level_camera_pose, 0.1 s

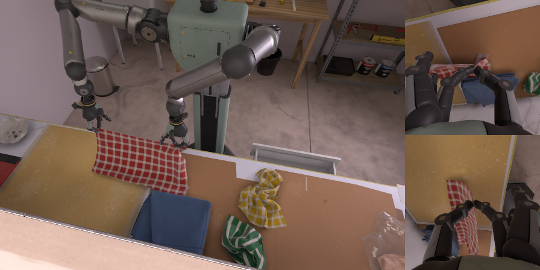R -504 952 762, -5 98 -17, 21 18 96, 0, tips 0 -8 145, 23 77 145, 0 7 148, -23 84 143. L -105 950 670, -2 100 -10, 89 -3 -45, 0, tips 0 11 143, 23 -78 145, 0 -2 146, -23 -78 145. Base. Camera 1979, 0 79 61, 100 -1 0
R374738441495598483521518596000t500500500i500500500m500500500r500500500 L474738418498600490589497455000t500500500i500500500m500500500r500500500 B500500500

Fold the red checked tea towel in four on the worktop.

R375742446496599484521516596000t500525485m500461474r500505496 L475741423499600492589497454000t500481489i500499500m500531477
